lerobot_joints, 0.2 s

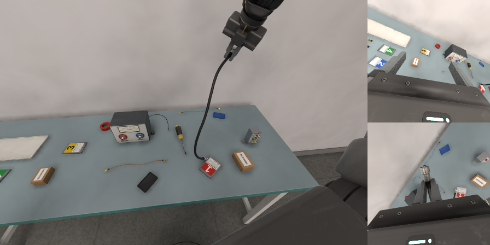R joints 151 43 -128 100 -74 17 14, 567 -389 446, 49 -5 -87, -70 -61 -37, 12. L joints -24 77 61 131 -65 -3 -63, 464 470 346, 84 -26 -47, -20 -96 18, 110. Torso joints 766. Base. Head -22 43. Camera 127 -31 618, 68 -27 -68, -37 -93 0
{"right_j1.pos": 150.7, "right_j2.pos": 43.5, "right_j3.pos": -127.6, "right_j4.pos": 100.1, "right_j5.pos": -73.5, "right_j6.pos": 17.5, "right_j7.pos": 13.9, "right_grip.pos": 10, "left_j1.pos": -24.2, "left_j2.pos": 76.5, "left_j3.pos": 61.2, "left_j4.pos": 131.2, "left_j5.pos": -65.5, "left_j6.pos": -2.7, "left_j7.pos": -62.5, "left_grip.pos": 100, "t1.pos": 766.4, "forward.pos": 0.0, "left.pos": 0.0, "turn_left.pos": 0.0, "pan.pos": -21.9, "tilt.pos": 43.0}

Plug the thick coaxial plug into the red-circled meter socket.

{"right_j1.pos": 150.9, "right_j2.pos": 42.5, "right_j3.pos": -125.6, "right_j4.pos": 100.8, "right_j5.pos": -71.8, "right_j6.pos": 20.3, "right_j7.pos": 5.6, "right_grip.pos": 0, "left_j1.pos": -24.2, "left_j2.pos": 76.5, "left_j3.pos": 61.2, "left_j4.pos": 131.3, "left_j5.pos": -65.5, "left_j6.pos": -2.7, "left_j7.pos": -62.4, "left_grip.pos": 100, "t1.pos": 766.4, "forward.pos": 0.0, "left.pos": 0.0, "turn_left.pos": 0.0, "pan.pos": -21.9, "tilt.pos": 43.0}
